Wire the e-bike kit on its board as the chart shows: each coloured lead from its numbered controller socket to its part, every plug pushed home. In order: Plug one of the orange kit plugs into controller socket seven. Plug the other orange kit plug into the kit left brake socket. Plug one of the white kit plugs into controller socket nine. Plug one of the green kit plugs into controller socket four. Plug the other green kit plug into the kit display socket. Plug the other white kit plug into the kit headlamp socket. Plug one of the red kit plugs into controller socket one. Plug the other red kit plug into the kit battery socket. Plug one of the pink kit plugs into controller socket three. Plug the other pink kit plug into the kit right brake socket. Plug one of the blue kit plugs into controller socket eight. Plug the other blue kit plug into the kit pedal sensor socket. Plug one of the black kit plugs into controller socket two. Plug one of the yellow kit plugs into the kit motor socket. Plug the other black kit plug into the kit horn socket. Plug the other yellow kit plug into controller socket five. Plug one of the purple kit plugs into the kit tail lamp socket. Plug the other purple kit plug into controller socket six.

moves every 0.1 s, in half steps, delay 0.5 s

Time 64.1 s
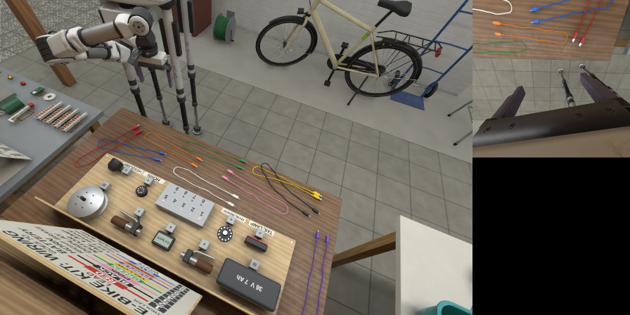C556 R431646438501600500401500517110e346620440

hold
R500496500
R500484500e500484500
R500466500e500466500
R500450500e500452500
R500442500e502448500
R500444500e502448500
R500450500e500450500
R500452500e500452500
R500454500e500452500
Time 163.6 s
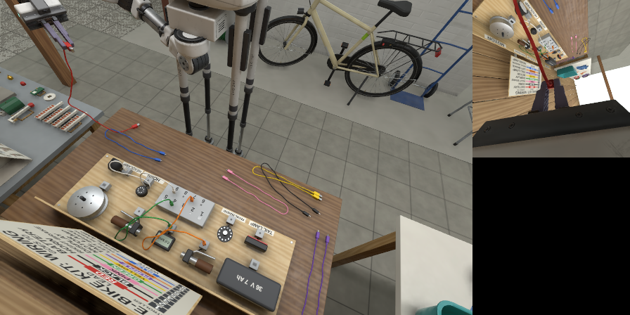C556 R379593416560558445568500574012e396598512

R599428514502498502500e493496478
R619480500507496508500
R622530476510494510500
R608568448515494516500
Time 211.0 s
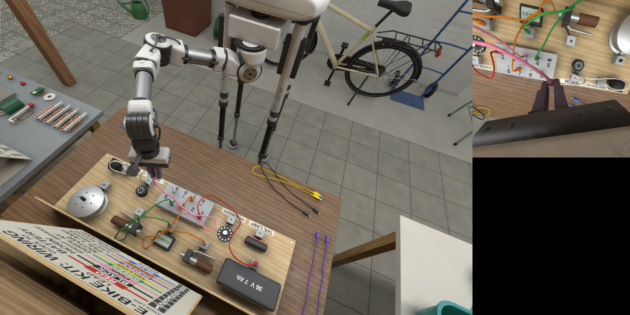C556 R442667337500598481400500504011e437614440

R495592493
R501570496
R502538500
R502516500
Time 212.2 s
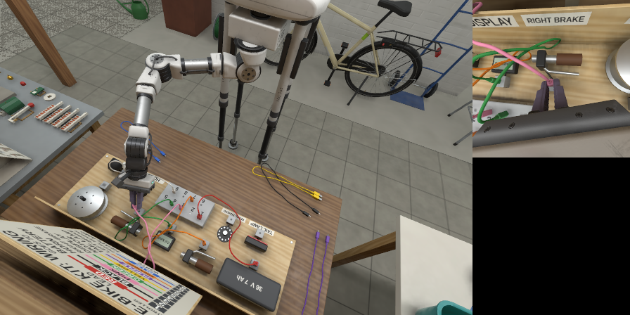C556 R426696322491582443401500516011e434634446

R500514500
R500516500
hold
R500512500
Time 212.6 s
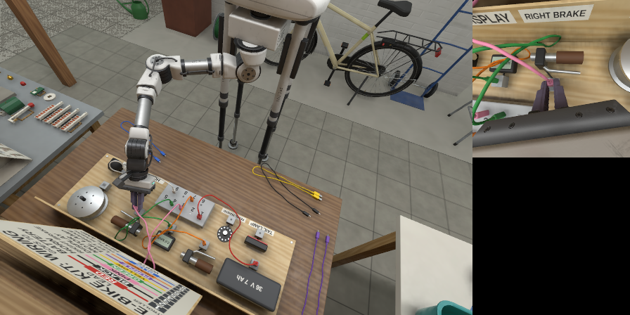C556 R426699323492581442401502516011e434636446

hold
hold
R500514500
R500518500
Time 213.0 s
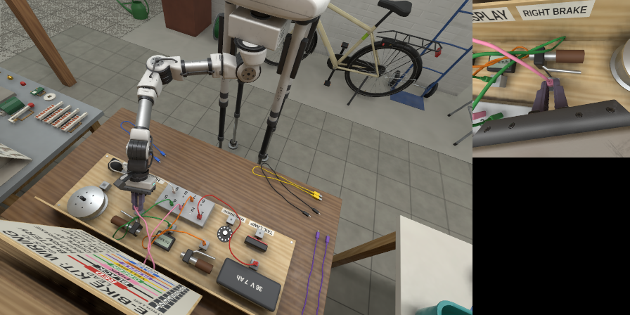C556 R426700323492581442401501516011e434637446

R500524500
R500530500
hold
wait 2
R502512500
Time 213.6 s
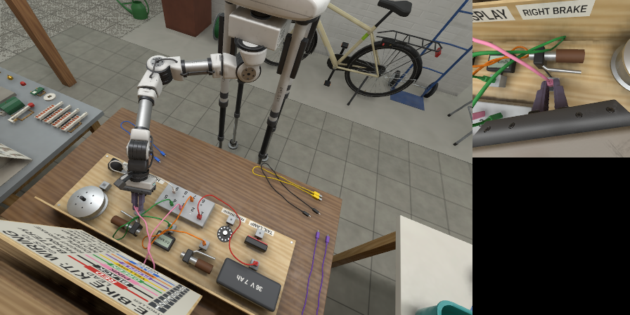C556 R426700323492581441401501516011e434638447

R502506502504500499510
R502504502504500499508
hold
hold
R500496502
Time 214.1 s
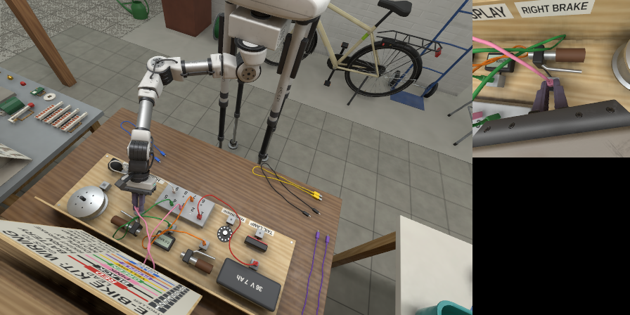C556 R426701323492580441401501516011e434638447

R501476513500500502500
R504452528497500503500
R507416534497502503500
R505392534502506500500
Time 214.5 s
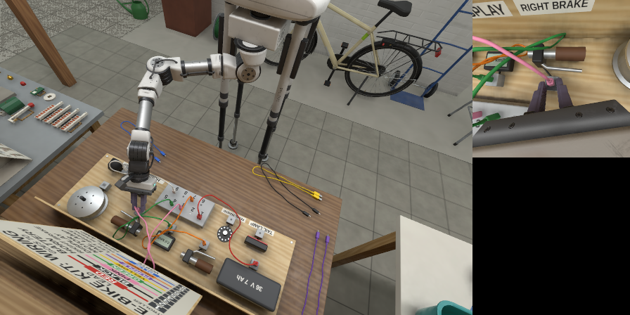C556 R426702323492581442401502516019e434638446

R502390527513518497500
R497404522524532493500
R490426528533542489500
R481444539534548487508
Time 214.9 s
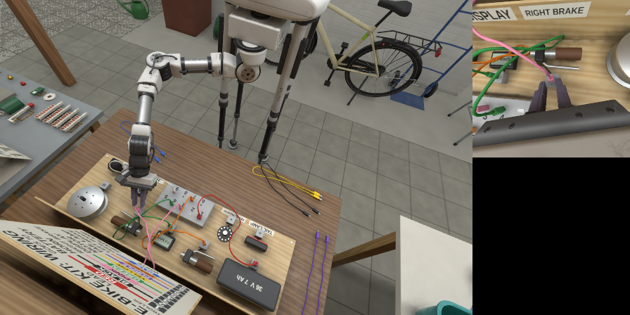C556 R427693327490580441401500516019e433633452

R472462551533550483500
R469474557531548482500
R466486560531548478500
R466492560530548478500
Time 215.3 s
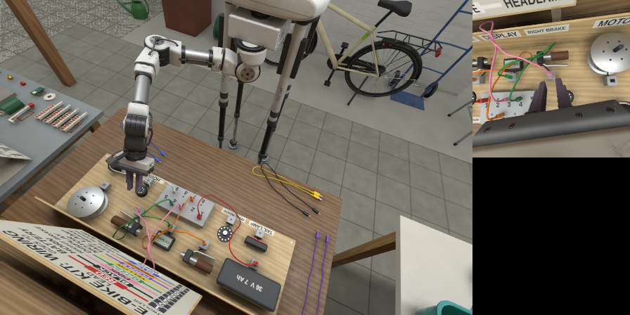C556 R426674333484588455406500534019e435616450

R466494562526548475500
R466494560523546472500
R466496560521548470500
R464498560519548469500
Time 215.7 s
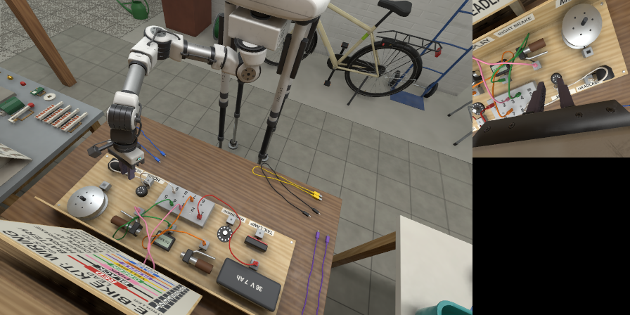C556 R421668344485597481423500563027e438608445

R464498560515548469500
R464498560514546466500
R466498560510546465500
R470498561508548465500
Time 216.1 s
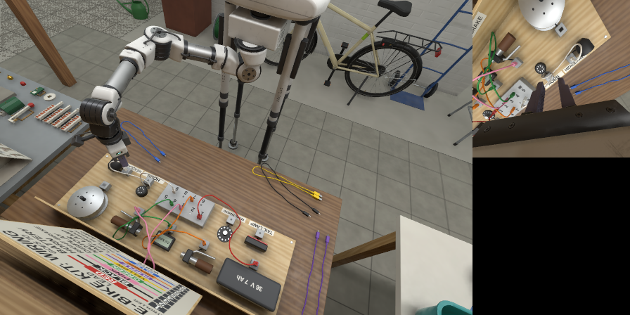C556 R414667356502600500448501585027e438609443

R475498564504548464500
R485496566502546464500
R497498569500546465500
R512500566496548464500
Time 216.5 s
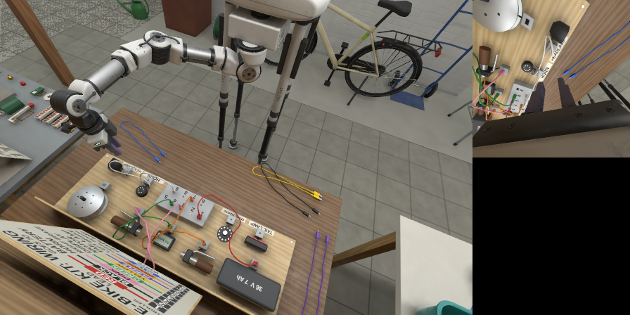C556 R407666368526596506478500597027e437613443

R527502561491548465500
R539506554489548465500
R543520546487546466500
R539540537485546468500e520558621
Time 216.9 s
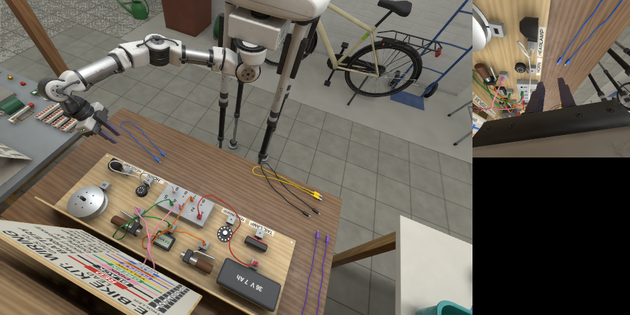C556 R403665381549587495511500599027e434619453

R531566527482542471500
R522590519485534476500
R512606511491520486500e516574538
R505608505495508495500e508558510
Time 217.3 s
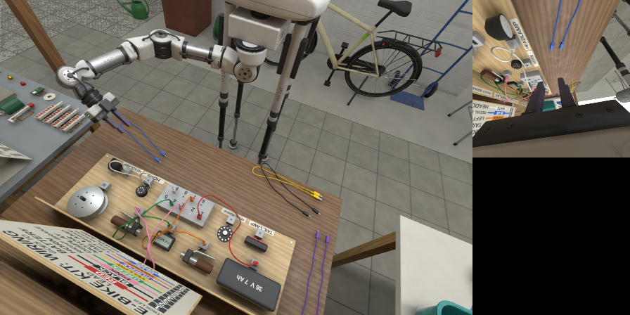C556 R410667392563572471543500591027e435626477

R502590500
R502566500
R500534500
R500514500
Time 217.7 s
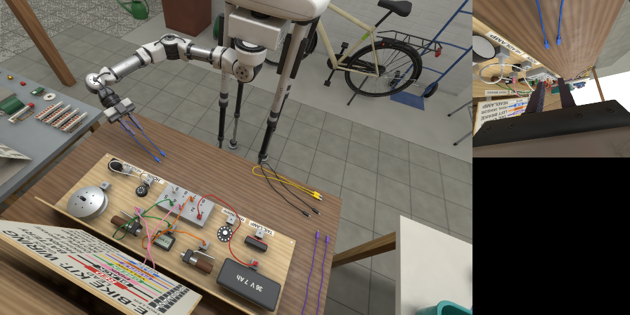C556 R414683397564558449563499578027e439641493

hold
hold
hold
hold
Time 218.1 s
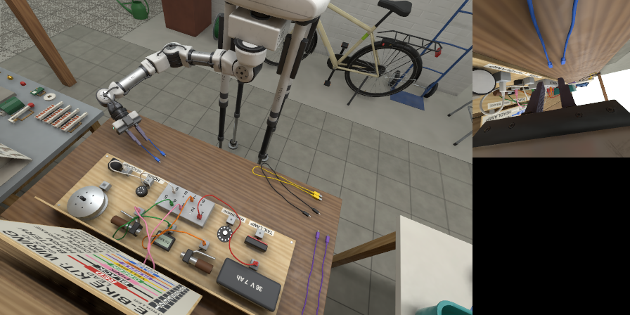C556 R415697397564557448563500577027e440648492

R515504489
R532508476
R550518460500498498500
R557526453
R553542456
R539552470
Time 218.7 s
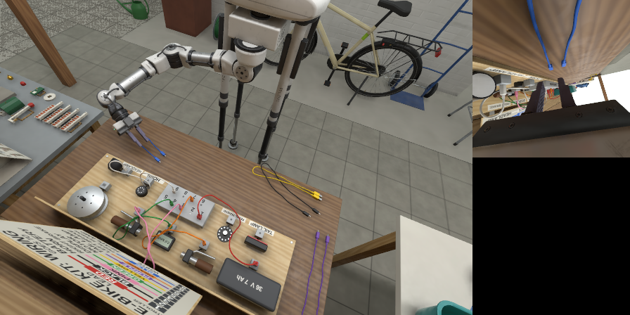C556 R415697397564557448563500577027e440648492

R522548484
R508534493
R500520500
R500516502
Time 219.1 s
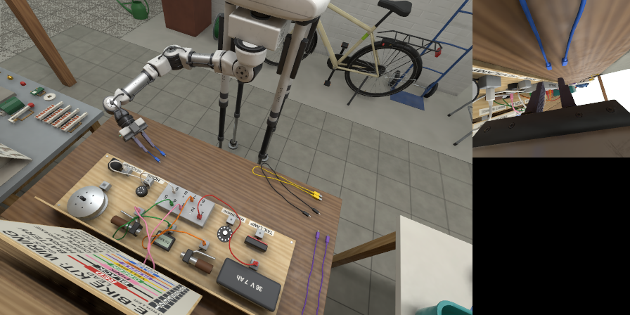C556 R425701389565557449562499578027e440652491

hold
R500504500
R500502500500500500473
hold
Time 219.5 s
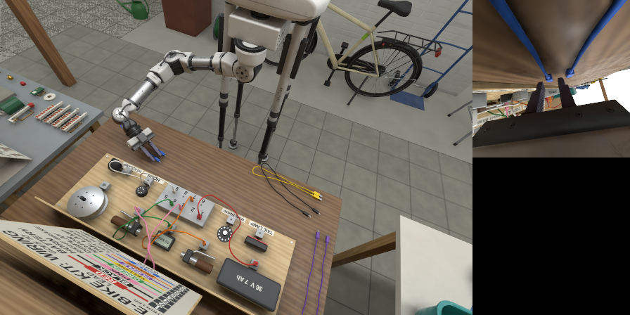C556 R429710386565557449563499578027e441656489

hold
hold
hold
hold
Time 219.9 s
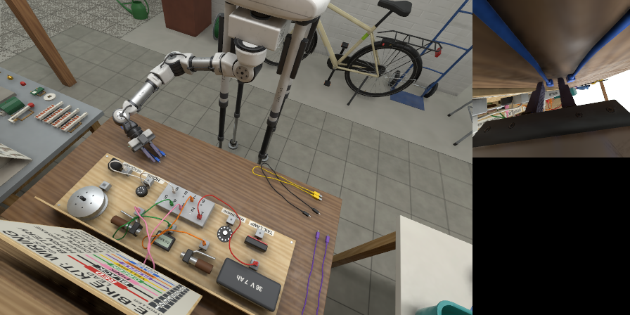C556 R429711386565556449563499578027e441657489

hold
hold
R500476500
R500444500e495466511
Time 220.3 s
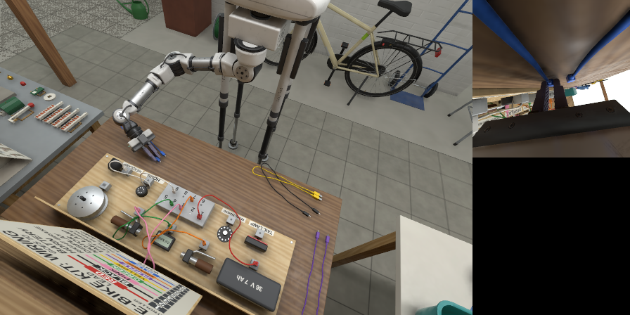C556 R428711386565556448563499578011e441657489

R500400500e494444517
R500374498498500500500e494434517
R503362495500498502500e492428508
R506368491503494505500e492422500
R515388481513482517500
R523414470521470527500
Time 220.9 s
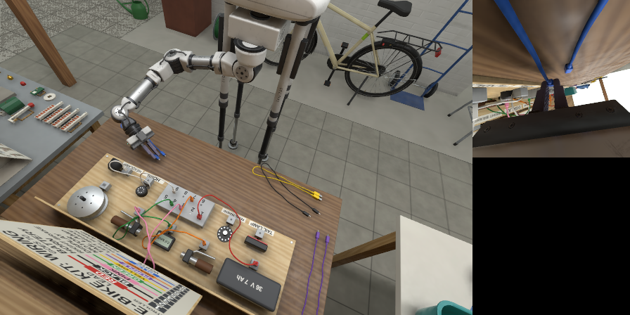C556 R429701386564557449563500578011e440651491

R534440458522462538500
R539462455521462542500
R542478450519460543500
R543488446517460545500
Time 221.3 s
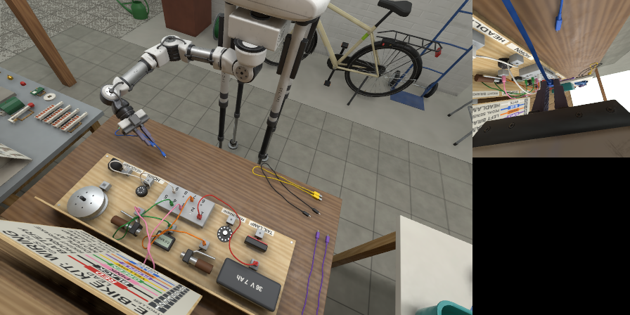C556 R430675385563562454559500581011e438635491

R545496444512460546500e507430411
R545500444510462547500
R545502444506462548500
R545504444503460550500e512476427
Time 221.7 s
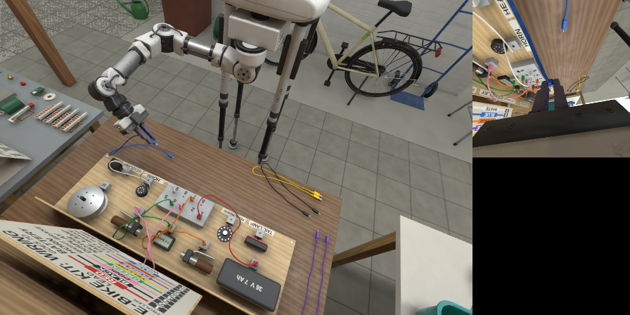C556 R437666376552583480535500594011e436617474

R543504444499460549500e507500432
R543504444495460548500e506508436
R543506446493460548500e509504441
R543508446490460547500e511506443
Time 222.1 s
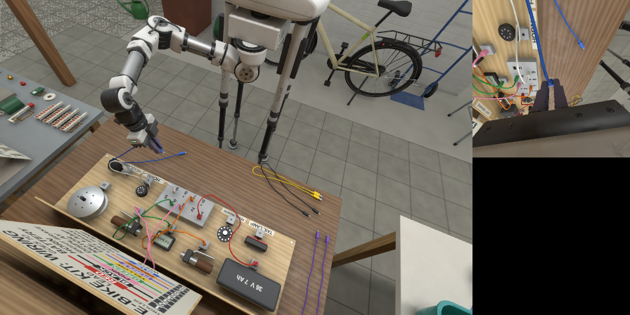C556 R446666365525597498509500600011e438605456

R540516448486460546500e513500450
R538524449484460544500
R533538454480460543500
R530552459479462540500
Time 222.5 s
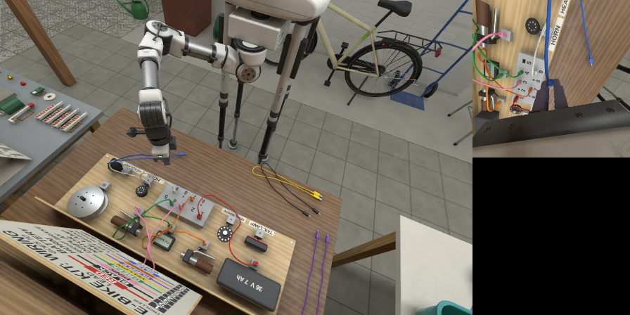C556 R455667353492600498481500598011e439605443

R523578470481470531500
R516594481487480520500
R508590490494490509500
R503568497497496503500
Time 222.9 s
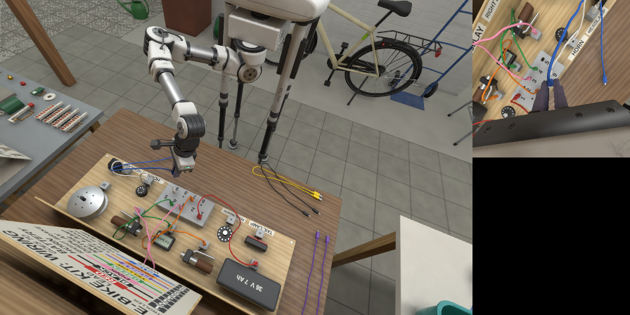C556 R463672343464591482455500589011e442604434

R500538502
hold
hold
hold
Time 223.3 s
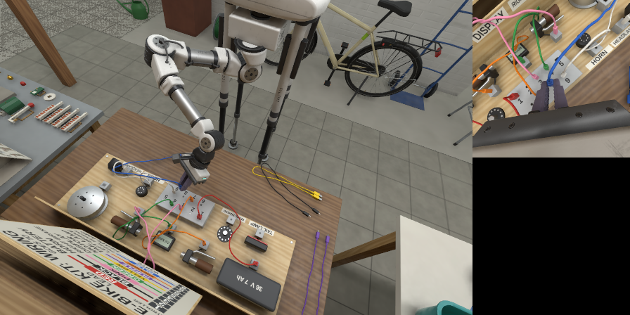C556 R466689338454582467441500581011e442610427

hold
hold
R498498498
hold
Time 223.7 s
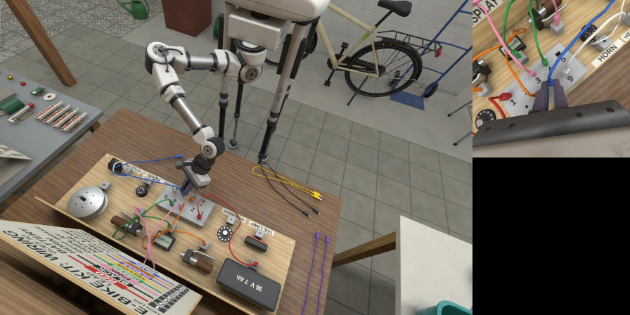C556 R466693339454582466441500581011e442613426

hold
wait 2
R500508500
R500514500498502498500
R500516498
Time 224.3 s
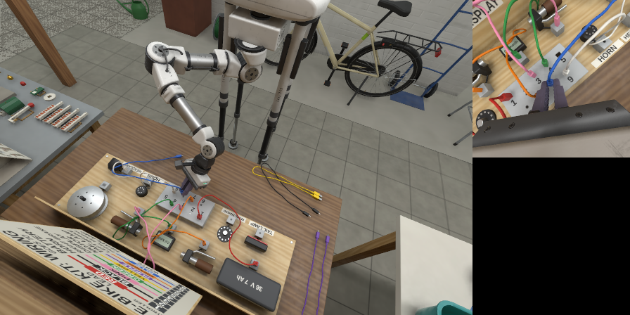C556 R466693338454582467441500581011e442612426

R498512500
R500512500
R500514500
R500514500
R500514500
R500514500
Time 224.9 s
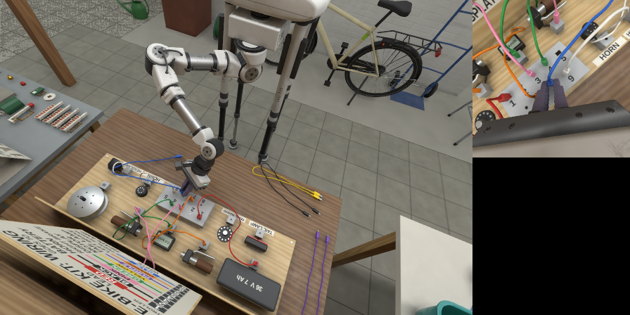C556 R466695338454582466442501582011e442614426

hold
hold
hold
R500512500
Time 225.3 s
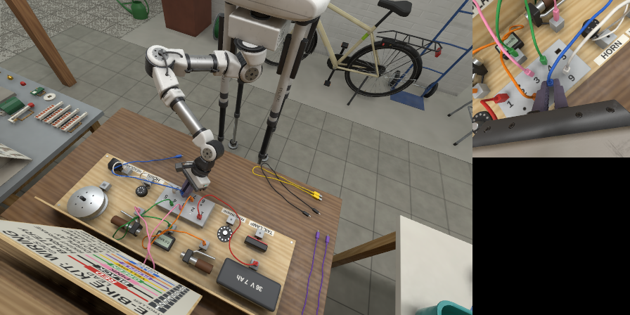C556 R466697338454582466442501582011e442615425

R500518500
R500524500
R500528500
R500522500
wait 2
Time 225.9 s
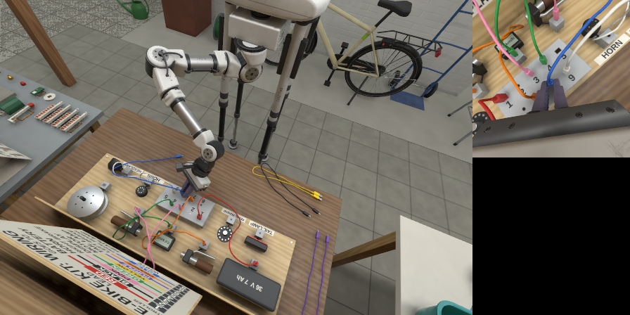C556 R466698338453582466442501582011e442616425

R500512500
R502504502503498497510
R502502502503498497508
hold
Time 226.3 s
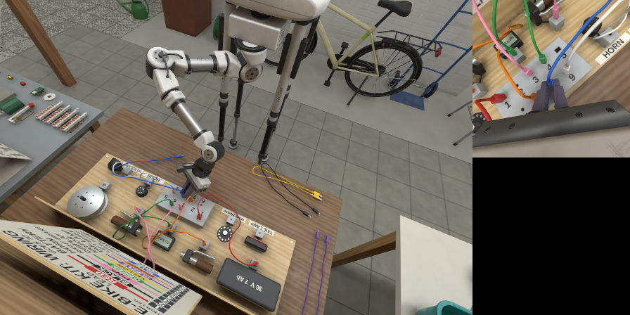C556 R466699338453581465442501582011e442617424

hold
hold
hold
R500496500
R511478507500502502500
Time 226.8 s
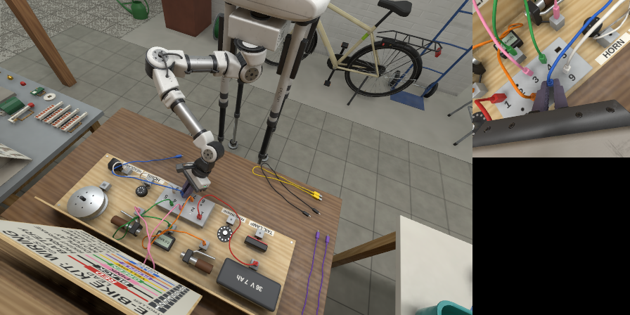C556 R466699338454582466442501581011e442616425

R521452515499502504500e503476505
R531416519502502502500
R528394523505502495500
R514392521515506479500
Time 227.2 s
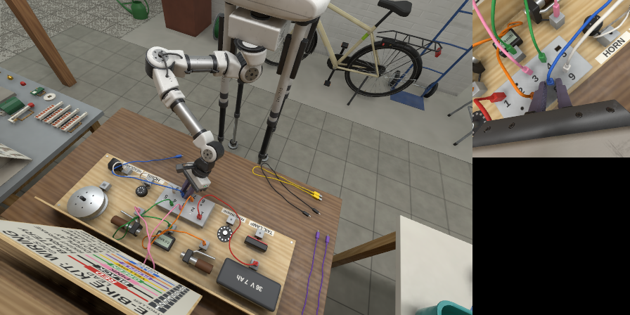C556 R466699339454582466442501581019e442616425

R494406525527510463500e493468548
R471428537531512452500e481500557
R458452552532512450508
R447472564530512447500
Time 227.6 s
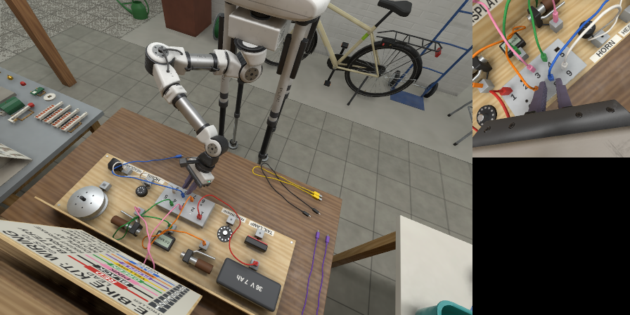C556 R470687341453582467442500582019e443608427

R444484567530512447500
R444492569528514447500
R444494567528512449500
R442496567526512448500
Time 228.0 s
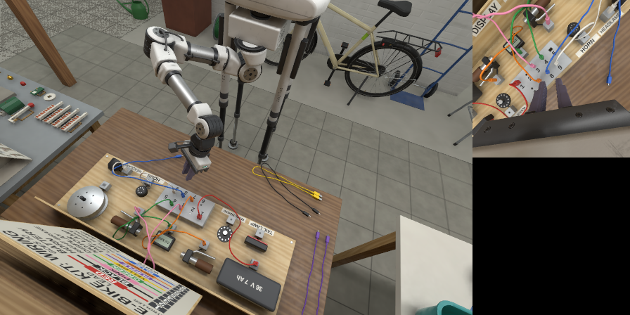C556 R468670348474595484447500585019e440605439

R442496567526512448500
R442500569526512446500e495518521
R442506567524512446500e500494510
R443518563522512446500e502494500
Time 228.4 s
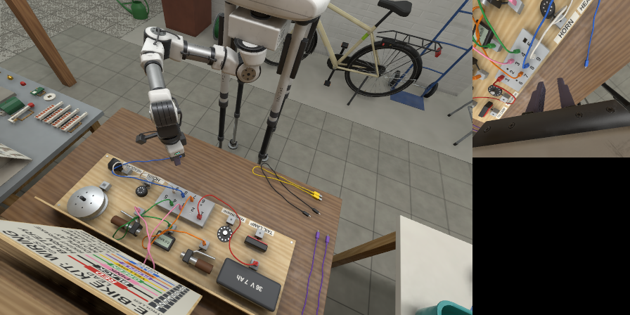C556 R457667362510599504455501589027e436613450

R448534558520512447500e498516489
R457562546519510453500e495548476
R468586532515508462500e494570472
R484606519509504479500
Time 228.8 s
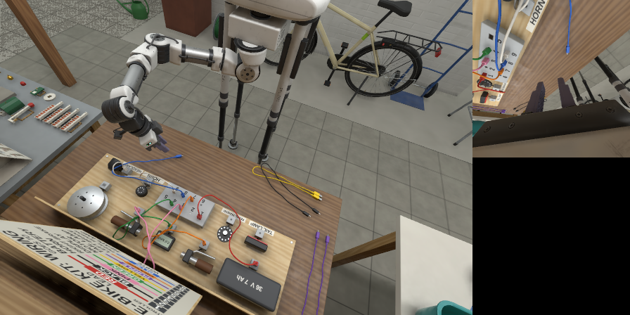C556 R446666375546587519462500592027e434617454

R494608509
R500590502500500500500
R500566500
R500536500
